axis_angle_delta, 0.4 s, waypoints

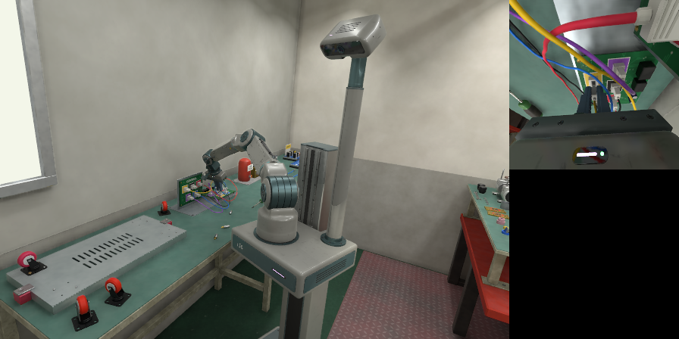R -153 -688 60, -37 -13 -92, 35 -94 -1, 10. Base. Camera 768 678 658, -63 -73 -28, -77 64 6

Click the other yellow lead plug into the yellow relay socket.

position: -0.2 0.1 -2.0; gripper: 0.0
